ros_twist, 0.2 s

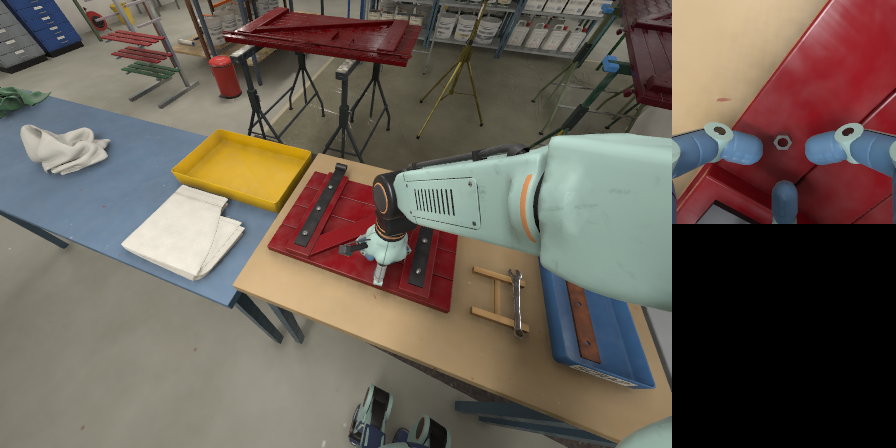R 316 271 51, -1 0 -100, 97 25 -1, 32, tips 0 -24 133, 21 12 133, -21 12 133. Base. Camera 40 244 582, 52 27 -81, 46 -89 0

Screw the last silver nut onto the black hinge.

twist: {linear: {x: -0.001, y: 0.000, z: -0.013}, angular: {x: -0.01, y: 0.00, z: 0.02}}
gripper: {position: 0.032}
thumb: {thumb_x: 0.000, thumb_y: 0.000, thumb_z: 0.000}
index: {index_x: 0.000, index_y: 0.000, index_z: 0.000}
middle: {middle_x: 0.000, middle_y: 0.000, middle_z: 0.000}
cmd_vel: {linear: {x: 0.000, y: 0.000}, angular: {z: 0.00}}
